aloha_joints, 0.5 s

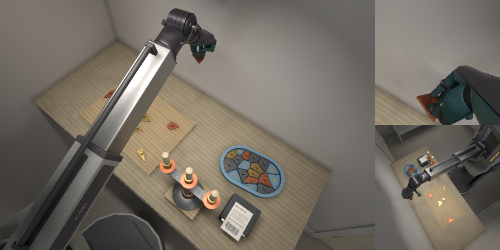R joints -17 107 286 -7 -71 11, 860 238 364, 0 1 -100, 99 10 1, 6, tips 16 38 122, 24 61 123, 6 56 123, -8 30 72, -17 31 65. Torso joints 695. Base. Camera 389 -219 971, 33 36 -87, 75 -66 1
[-0.290, 1.873, 0.286, -0.115, -1.232, 0.195, 0.06, 0.016, 0.038, 0.122, 0.024, 0.061, 0.123, 0.006, 0.056, 0.123, -0.008, 0.030, 0.072, -0.017, 0.031, 0.065, 0.695, 0.000, 0.000, 0.000]

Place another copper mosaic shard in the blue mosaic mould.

[-0.293, 1.873, 0.286, -0.117, -1.232, 0.197, 0.00, 0.016, 0.042, 0.121, 0.023, 0.060, 0.123, 0.006, 0.054, 0.122, -0.008, 0.030, 0.072, -0.017, 0.031, 0.066, 0.695, 0.025, -0.142, -0.001]
